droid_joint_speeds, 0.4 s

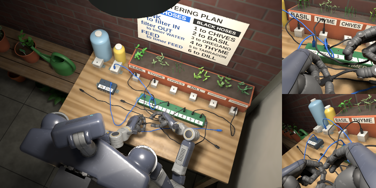R joints 94 39 -78 110 104 -85 7, 345 -166 1008, -36 78 -51, 90 43 1, 28, tips 15 25 124, 23 68 125, 6 69 125, -10 40 66, -21 39 60. L joints -4 19 -78 115 -33 -93 115, 334 -128 947, 32 -63 -71, -91 -41 -5, 0, tips 17 -36 106, 18 -59 107, 7 -45 63, -10 -43 56, -22 -42 51. Torso joints 587. Base. Camera -105 -300 2372, 39 17 -91, 37 -93 -2

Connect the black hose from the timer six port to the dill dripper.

[0.07, -0.05, -0.06, 0.06, -0.04, 0.00, 0.01, 0.71, 0.000, 0.000, 0.000, 0.000, 0.000, 0.000, 0.000, 0.000, 0.000, 0.000, 0.000, 0.000, 0.000, 0.000, 0.000, -0.26, 0.01, 0.11, -0.08, -0.15, -0.11, 0.40, 1.00, 0.000, 0.000, 0.000, 0.000, 0.000, 0.000, 0.000, 0.000, 0.000, 0.000, 0.000, 0.000, 0.000, 0.000, 0.000, 0.000, 0.000, 0.000, 0.000]
